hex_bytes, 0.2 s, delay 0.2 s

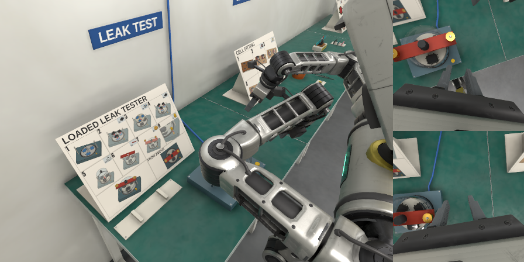R 218 508 775, -27 92 27, 54 -9 84, 44. L 262 496 578, -14 91 39, 94 0 34, 32. Base. Camera 708, 1 64 77, 100 -1 0

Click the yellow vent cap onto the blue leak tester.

8008008008008008009928037FA7F7800800800B5D800800800
